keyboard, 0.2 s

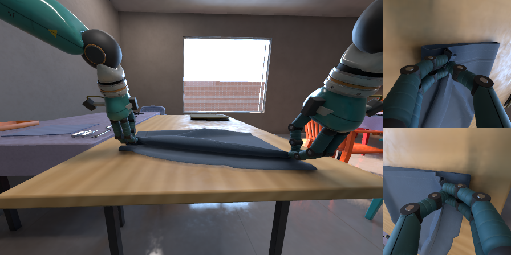R 241 114 292, -2 89 46, 5 46 -88, 0, tips 0 -5 144, 12 1 145, -12 3 146. L -185 112 405, -3 89 46, -5 -47 88, 0, tips 0 6 146, 12 -7 147, -12 -6 147. Base. Head -3 11. Camera 151, 0 20 98, 100 0 0

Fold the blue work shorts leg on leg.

R> r1 thumb 0 -32 12 index 0 30 9 middle 0 31 9 L> r1 thumb 0 35 13 index 0 -29 9 middle 0 -29 9
